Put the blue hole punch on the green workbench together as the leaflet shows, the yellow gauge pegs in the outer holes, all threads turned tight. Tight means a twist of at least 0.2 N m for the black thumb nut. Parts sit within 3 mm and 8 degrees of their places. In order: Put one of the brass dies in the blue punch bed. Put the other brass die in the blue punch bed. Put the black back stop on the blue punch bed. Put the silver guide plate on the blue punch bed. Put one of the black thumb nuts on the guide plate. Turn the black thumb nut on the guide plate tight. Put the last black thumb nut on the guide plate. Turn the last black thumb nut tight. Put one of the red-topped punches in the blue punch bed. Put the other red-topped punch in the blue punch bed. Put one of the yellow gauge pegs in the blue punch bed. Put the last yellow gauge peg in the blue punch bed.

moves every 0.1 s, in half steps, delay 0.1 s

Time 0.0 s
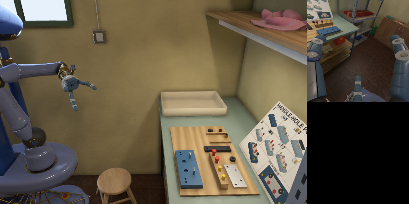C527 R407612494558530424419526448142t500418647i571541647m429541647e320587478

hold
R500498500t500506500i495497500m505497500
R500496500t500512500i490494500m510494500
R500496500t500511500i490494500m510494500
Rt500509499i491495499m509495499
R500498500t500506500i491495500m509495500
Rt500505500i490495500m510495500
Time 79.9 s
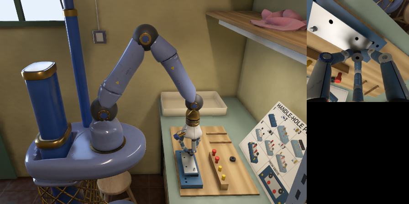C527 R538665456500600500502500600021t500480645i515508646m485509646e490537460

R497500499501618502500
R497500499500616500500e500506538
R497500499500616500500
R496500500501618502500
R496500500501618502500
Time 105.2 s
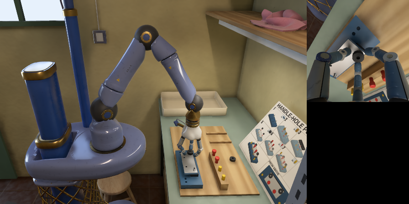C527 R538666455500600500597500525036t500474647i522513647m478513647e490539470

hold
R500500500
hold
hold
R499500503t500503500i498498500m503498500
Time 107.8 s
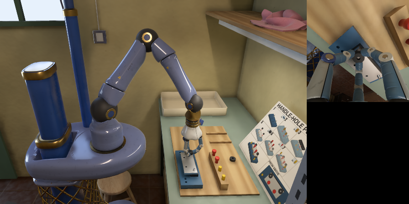C527 R538666456500600500529500404019t500484645i517506646m486512646e491545486

R497500499501604502500i459487468m533471468e502526541
R497500499500604500500
R497500499500604500500i458489468
R497500499500604500500i457491468m531469468
R496500497498598501500t501529481i456493468m529467468e500532538
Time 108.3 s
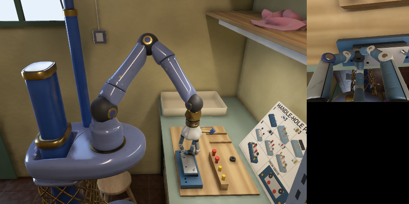C527 R538666456500600500444500417019t500484645i518503645m489514645e491552496

R496500497499562503500t501529481i455496468m526464468
hold
R496500495500506500500t501529481i453500468m523462468
Rt502529480i453501468m522461468
Rt502529480i452502468m522460468
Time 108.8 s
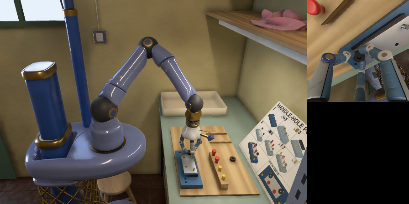C527 R538666456500600500409500459019t500484645i520499645m493516645e491556501

Rt501523486i458496472m524468472
Rt500508497i485500495m509488494
Rt500499500i501500500m499500500
Rt500499500i501501500m499500500
R498500496t500499499i500502500m498501500
Rt500499499i500503500m498501500
Rt500496499i503506500m492502500
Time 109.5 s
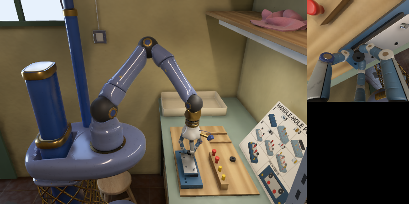C527 R538666456500600500408500460025t500480646i523498645m492517645e491556502

Rt500494500i504507501m489499501
Rt500494501i501512501m490497501
Rt500498501i498509501m493496501
Ri497506501
Rm498498501
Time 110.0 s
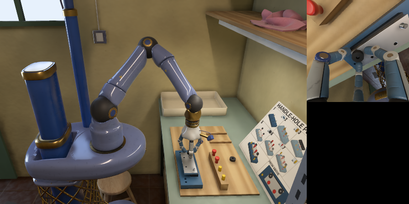C527 R538666456500600500408500461036t500474646i524510646m480515646e491556501

hold
Ri499501500
hold
R500496500i499501500
R500478500499498498500
R502458499499492494500t500499500i501500500m499500500
R509452500498468481500i501500500
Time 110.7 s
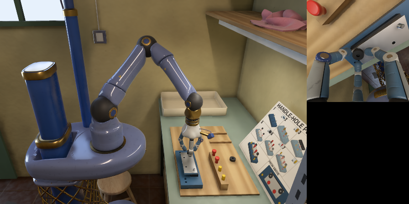C527 R538664456501600499408500460035t500475646i522513647m478513647e490555501

R520456499496442469500
R527468500489424463500e454436445
R531478501483416464500e464444433
R534484502476412467500e477452424
R535488499470410470500e489462421
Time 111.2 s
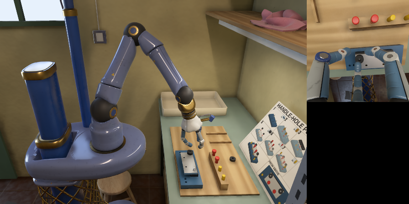C527 R544654456527596500446515417037t500474646i523513647m477513647e478539489

R533492500466414474500
R531496501464420480500
R534496502460420481500
R538498502455414484500
R538502502449408487500
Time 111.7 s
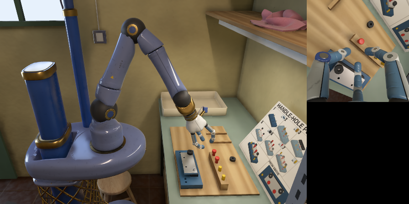C527 R555653456548588500531484406037t500474646i523513647m477513647e478533473

R540504501447406490500e526522532
R542504500446408493500e528524531
R542506500445408495500e530526530
R541508503445408500500
R541512503444408504500
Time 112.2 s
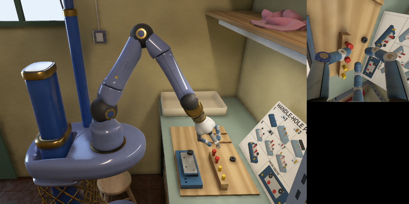C527 R567654456552585501584449480037t500474646i523513647m477513647e486539480

R540514501446410508500
R540514501451410513500
R540516501454408515500e543542520
R542518500458410518500e546548518
R540520501464410522500e548552508
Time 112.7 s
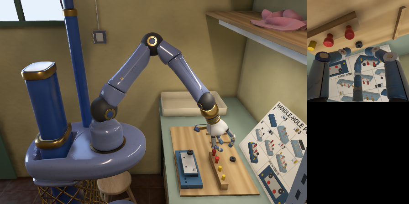C527 R578658456540592501563471572037t500474646i523513647m477513647e496549485

R538524500468410526500e554556497
R538528500474412530500e560562487
R538534500482416533500e567572477
R530540499489430532500
R521544499496450529500
